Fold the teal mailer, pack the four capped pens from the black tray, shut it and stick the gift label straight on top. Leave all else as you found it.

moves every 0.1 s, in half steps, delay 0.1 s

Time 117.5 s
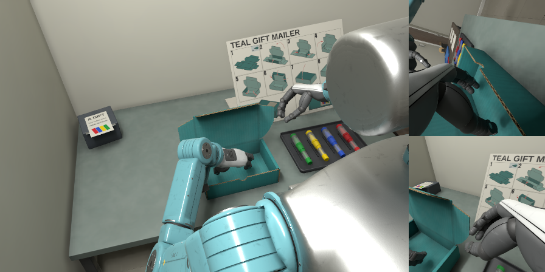C542 R547672458438572468458504591014t515532624i521561625m504562625e646643408 L505700432493588546402503478072t515497624i521409626m504410626e470672340

R489536546484498502500 L502528500
R476534542492500501500 L498526500
R467526533 L498530498
R458516519 L496532501
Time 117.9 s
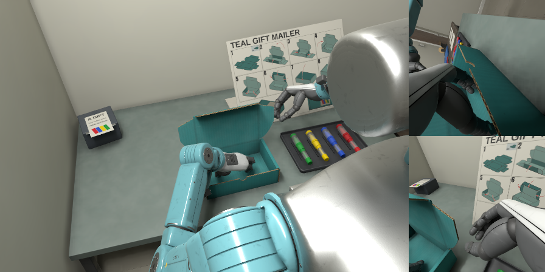C542 R543678466438568461457511589014t515532624i521561625m504562625e634644411 L506702432493588548403504478073t512498624i520410625m504410626e471672339

R454510505 Lt504499500
R469506499e485496506 Lt505498500
Lt505498501i503500500
Lt506498501
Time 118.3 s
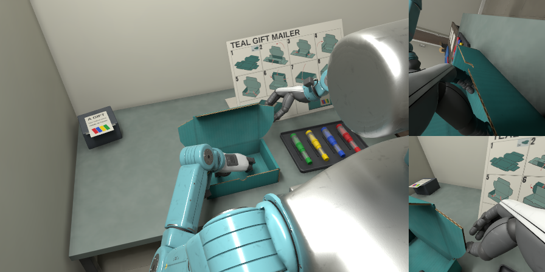C542 R537679466438568462457511590014t515532624i521561625m504562625e629644412 L506702432493587548403504478073t512498624i519410625m504410626e471673339

Lt506497501i503500500
Lt507497501i503499500
R497500496t500498500i500503500m500502500 Li504499501
R497498482502498500500 Lt508497501i504500501
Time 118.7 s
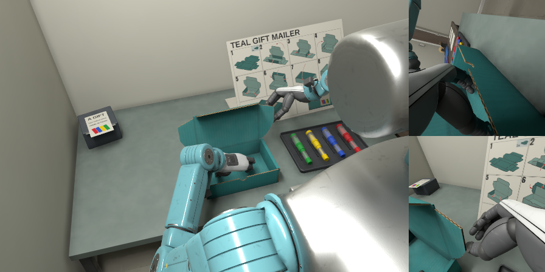C542 R537679466438569462457511590015t515532624i521561625m504562625e630644412 L506702432493587548403504478073t513498624i520410625m504410626e471673339

R497498470t500494500i500505500m500505500
R499498466 Lt508496501
R497498466t500492501i500505500m500505500
R491498469498498500500t501491501m500503500
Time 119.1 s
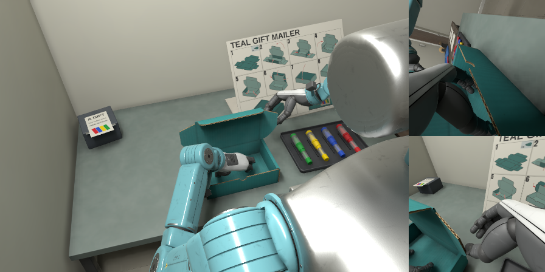C542 R537678459438569462456510589023t514529623i521567625m504567625e635645411 L506702432493587548403504478073t514498624i521410625m504410626e471673339

R482496472498494502500t501490501
R474498476t502491501 Lt508495501
R471496482502494502500
R468492491504494501500t504494501 Lt509495501
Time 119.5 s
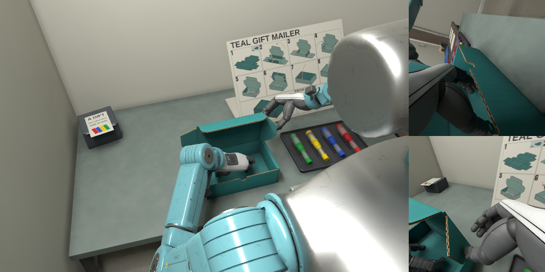C542 R533677453439569461453509588031t513523624i521569625m504569625e635646410 L506702432493587548403504478073t514498624i521410625m504410626e471673339

R467490497504498501500t503503500i500496500m500495500
R467492499500502500500t502505500
R468494501498506500500t502511500i500492500m500495500 Lt509495500
R468498503498510498500t502510500i500496500m500495500
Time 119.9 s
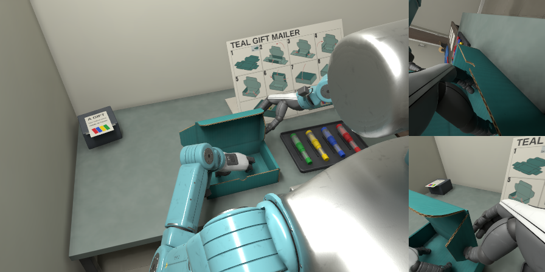C542 R528675452439569462454507588024t513526624i521564625m504564625e631646411 L506702432493587548402504478073t514497625i521410625m504410626e471672339

R469502509498512498500i500496500m500495500 Lt504496500i501502500m500501499
R470504513498514498500t502498500i500502500m500495500 Lt502493500i500505500m500502499
R476504516498512498500t503504498i500498499m500500499 Lt501494501i500504501m500501500
Rt503511497i500494498m500499499 Lt502495501i501503501
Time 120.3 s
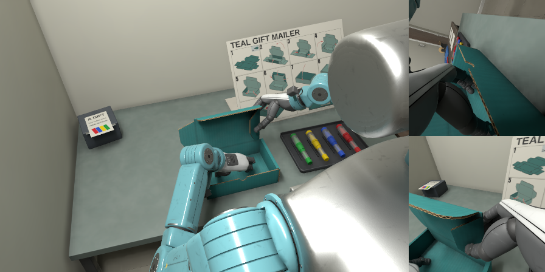C542 R523675454436569466461509592018t513528624i521563625m504559625e626646412 L506702432493587548402504478072t512498624i519410625m504412625e471673339

Rt503517495i500490497m500498498 Li502502501m500499500
Lt503496501
Rt501506499i499496499m500499500 Lt503497501i502501500
Rt500498501i499499500m500501501
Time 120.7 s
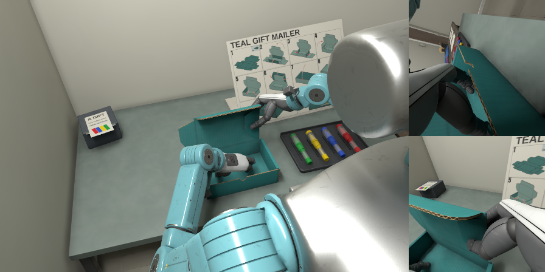C542 R522676454436569467462509592005t515538622i521557624m504558623e625646412 L506702431493587548403504478072t512498624i519410625m504411625e471673339

Rt500499500
Rt500501499i501500500m500500499
Rt500502499i501501500m500500499
Rt501502499m500501499
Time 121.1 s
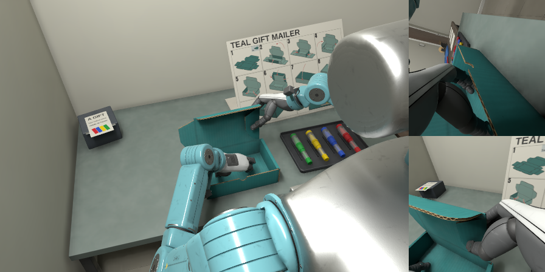C542 R522675454436569467462509592008t514535623i521559624m504558623e626646412 L506702432493587548403504478073t512498624i519410625m504411625e471673339

Rm500501500
hold
R505502503498496500500t500498500i500504500m500505501
R514502502498490500500t501491501i500510500m500509501
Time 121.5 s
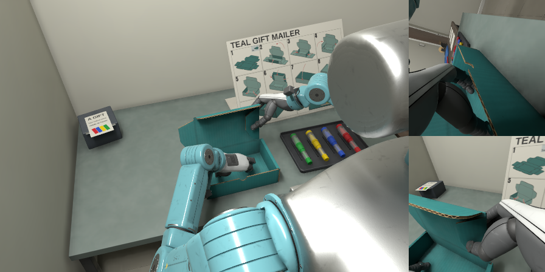C542 R522675454436569466461510592012t514534623i521561624m504560623e626646412 L506702432493587548403504478073t512498624i519410625m504411625e471673339

R527502502500488500500t501488501i500511500m500509501e525490502
R535504505t501489501i500507501m500506501
R540506510t500491501m500504501
R545510515498500500500t500498501
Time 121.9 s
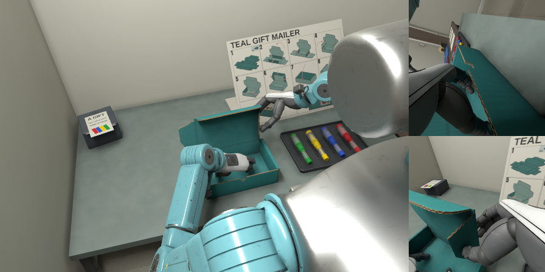C542 R530675454438569463456509590035t515520624i522571625m504570625e632644412 L506703432493587548403504478072t511498624i519410625m504411625e471673339

R547510517t500502500
R547508519t500503500 Lt504496500
R537508517
hold
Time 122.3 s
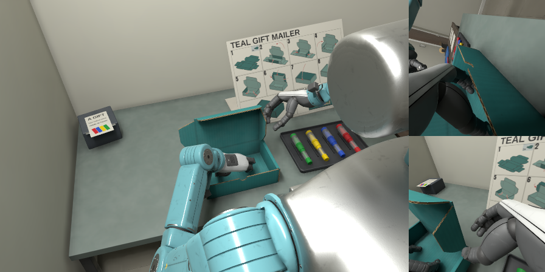C542 R539677457438569462456510590034t515522624i521571625m504571625e638645410 L506703432494587548402505479072t510497624i519410625m504411625e471673339

Lt505497501
R499502504
Lt505498501
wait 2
R530502497502496500500t500499500i500501500m500502500 L500518500m500499500
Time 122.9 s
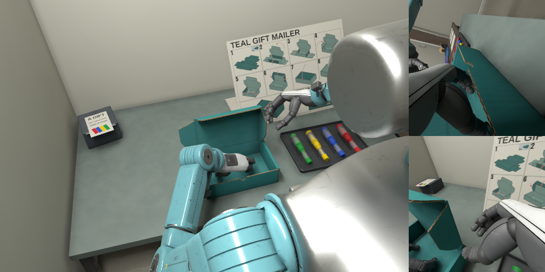C542 R540677457438569462456510589034t515522624i521571625m504571625e638645410 L506703432494587548402505479072t510497624i519410625m504411625e471673339

R559500491506490499500 L502508500
R553500492512482496500m500501500 L504498501
R526500496517474493500 L502482498t504495500i501505500m500504500
R510502498521470493500 L495452491t503483500i501512500m500508500
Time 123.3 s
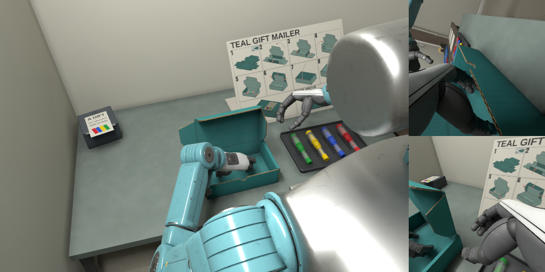C542 R549677456444574461446504584036t515521624i522572625m504572625e645644408 L507701431493588547402504479069t515495624i521412625m504411625e471672339

R510502497521468493500 L487424482500498500500t502470497i500520499m500512499
R512502496521468493500 L482414476t503461491i500526496m500516497
R510504497517474495500 L481432481t499505500i500499500m500502500e480486503
L487466492498500500500t499513503i500496502m500502502
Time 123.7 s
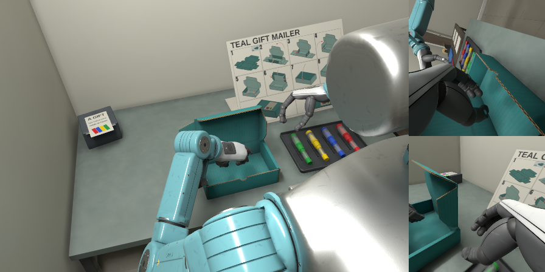C542 R552677455456582462429495570036t515521624i522572625m504572625e644643409 L503685427493588547403504478020t517464621i521434623m504425623e465669340

R500502500 Lt498510504i500500502m500505502
L500502500t500493501i500511501m500511501
R500500500 L500500500t500494500i500506500m500513500
Lt500494500i500505500m500506500
